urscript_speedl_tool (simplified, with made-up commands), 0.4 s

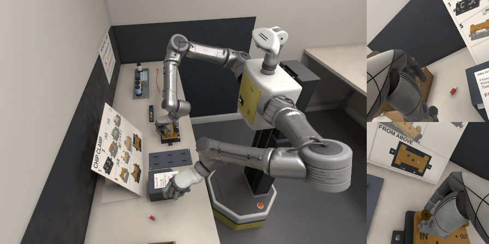R -133 838 815, -1 100 0, -96 -1 27, 10, tips 15 32 135, 16 69 136, 7 47 80, -11 43 71. L -51 748 396, -30 94 -16, 83 34 45, 34, tips 14 -16 125, 16 -86 127, 7 -47 80, -11 -43 71. Base. Camera 891, -2 67 74, 100 2 0

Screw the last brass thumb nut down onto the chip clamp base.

right: speedl(in_tool([0.000, 0.000, 0.000, 0.00, 0.00, 0.00]), a=5)
right: rq_move(255)
right: set_thumb([0.015, 0.111, -0.060])
right: set_index([0.023, -0.104, -0.062])
right: set_middle([0.000, -0.002, -0.010])
right: set_ring([0.000, 0.000, -0.008])
left: speedl(in_tool([0.000, 0.000, 0.000, 0.00, 0.00, 0.00]), a=5)
left: rq_move(171)
left: set_thumb([0.000, 0.000, 0.000])
left: set_index([0.000, 0.000, 0.000])
left: set_middle([0.000, 0.000, 0.000])
left: set_ring([0.000, 0.000, 0.000])
set_base([0.000, 0.000, 0.000])
